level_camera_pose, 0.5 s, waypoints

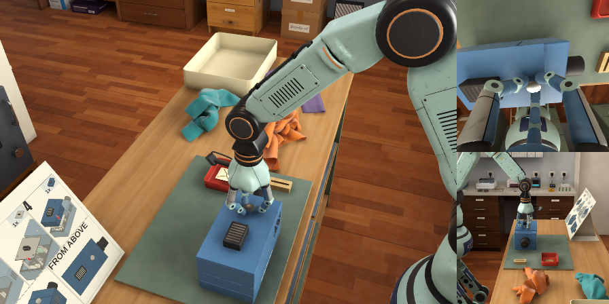R 31 735 687, 1 100 0, 83 0 56, 19, tips 0 -16 146, 17 3 146, -13 13 146. Base. Camera 1679, -1 64 77, 100 2 0
R508684422501600500583500556019t500500500i500500500m500500500 B500500500

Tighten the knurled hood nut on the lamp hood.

R508684422501600500582500557004t500513493i475502489m513477488
